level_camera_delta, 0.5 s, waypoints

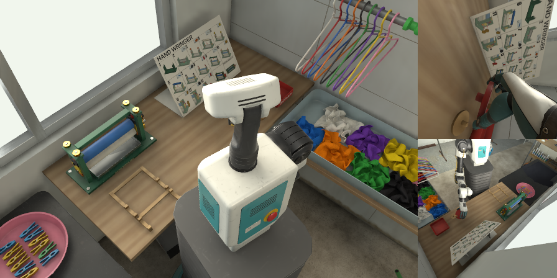R 142 1167 1129, 45 79 41, -74 7 67, 92, tips 16 -7 125, 22 99 124, 4 101 125, -12 91 122, -27 93 108. Base. Camera 1255, 0 78 62, 100 0 0

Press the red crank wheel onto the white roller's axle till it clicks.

R370488473458501528485t498544500i498472501m501481499r500500500l500500500 B500500500
